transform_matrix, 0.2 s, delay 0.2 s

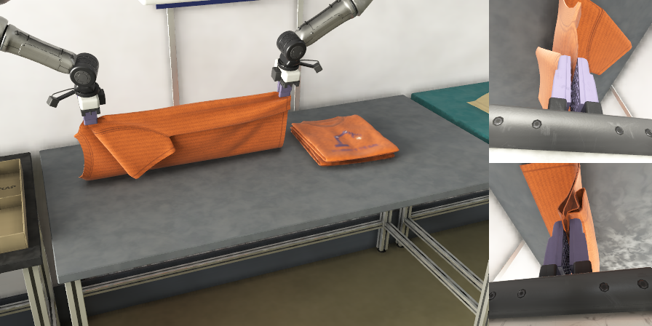R 37 -313 1036, 28 1 -96, -96 -1 -28, 4. L 26 313 1036, 28 0 -96, 96 2 28, 5. Base. Camera -1641 406 1718, 84 -29 -46, -33 -94 -1
right matrix: 0.015 -0.961 0.276 0.037 -1.000 -0.014 0.007 -0.313 -0.003 -0.276 -0.961 1.036; gripper: 0.004
left matrix: -0.018 0.960 0.278 0.026 1.000 0.017 0.005 0.313 0.000 0.278 -0.960 1.036; gripper: 0.005
base: 0.000 0.000 0.000

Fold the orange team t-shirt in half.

right matrix: 0.016 -0.949 0.316 0.057 -1.000 -0.014 0.006 -0.313 -0.002 -0.316 -0.949 1.057; gripper: 0.000
left matrix: -0.018 0.951 0.309 0.046 1.000 0.019 0.002 0.314 -0.004 0.309 -0.951 1.057; gripper: 0.000
